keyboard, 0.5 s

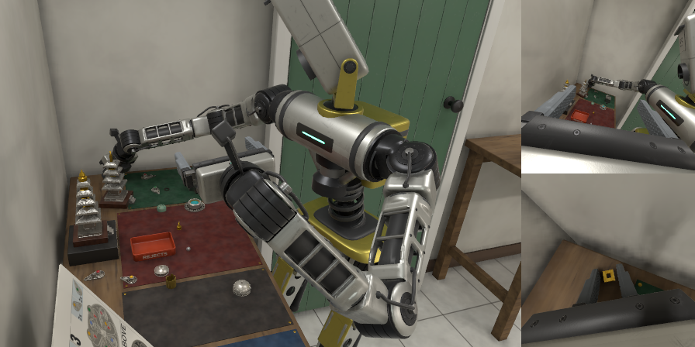R -480 736 1357, -51 77 38, 60 0 80, 30. L -56 309 661, -37 7 93, 92 -12 38, 110. Base. Camera 750, 3 46 89, 100 -6 0

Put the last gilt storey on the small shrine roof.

R> r2 x21
